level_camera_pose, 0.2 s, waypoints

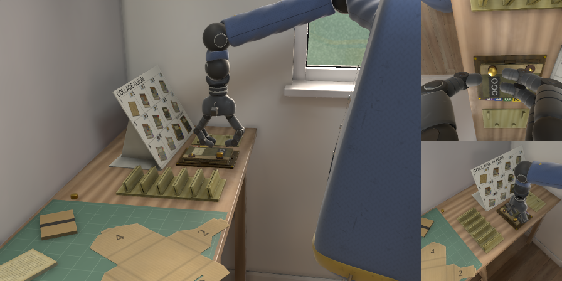R 18 586 1526, 2 100 1, -96 1 27, 34, tips 0 -29 159, 15 28 161, -15 27 161. Base. Camera 654, -1 35 94, 100 2 0
R505646632502600501404501527034t500500500i500500500m500500500 B500500500

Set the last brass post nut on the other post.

R501646629501600501402501522035
